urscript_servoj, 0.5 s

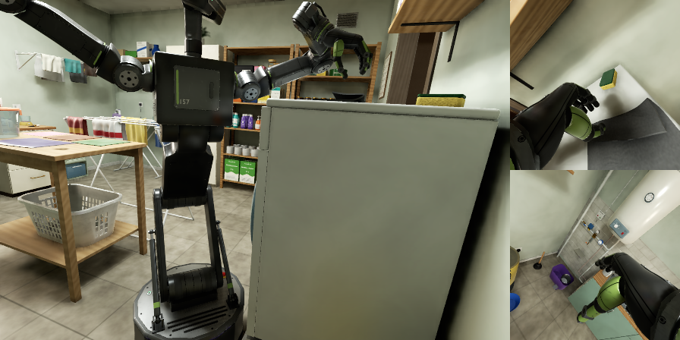R joints 157 60 -87 104 91 -115 55, 334 -329 1435, 23 -7 -97, 91 -33 25, 96, tips 15 -12 123, 21 106 124, 4 106 125, -13 107 122, -28 104 102. L joints 143 62 -114 118 65 -104 89, 452 378 1262, 22 21 -95, -64 -71 -30, 35, tips 15 -22 125, 21 -72 126, 4 -71 126, -13 -72 121, -28 -74 109. Torso joints 469. Camera 1027 -208 1135, -87 43 -24, 43 90 6
servoj([2.7315, 1.0497, -1.5270, 1.8189, 1.5940, -2.0025, 0.9627]) # right
rq_move(0) # right
set_thumb([0.015, -0.012, 0.123]) # right
set_index([0.021, 0.106, 0.124]) # right
set_middle([0.004, 0.106, 0.125]) # right
set_ring([-0.013, 0.107, 0.122]) # right
set_little([-0.028, 0.104, 0.102]) # right
servoj([2.4934, 1.0846, -1.9923, 2.0517, 1.1415, -1.8183, 1.5459]) # left
rq_move(163) # left
set_thumb([0.015, -0.022, 0.125]) # left
set_index([0.021, -0.072, 0.126]) # left
set_middle([0.004, -0.071, 0.126]) # left
set_ring([-0.013, -0.072, 0.121]) # left
set_little([-0.028, -0.074, 0.109]) # left
set_torso([0.469])

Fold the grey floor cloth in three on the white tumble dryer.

servoj([2.4767, 1.0268, -1.9531, 1.8042, 1.3313, -1.8865, 1.4798]) # left
set_thumb([0.015, -0.021, 0.125]) # left
set_ring([-0.013, -0.072, 0.122]) # left
set_little([-0.027, -0.074, 0.109]) # left
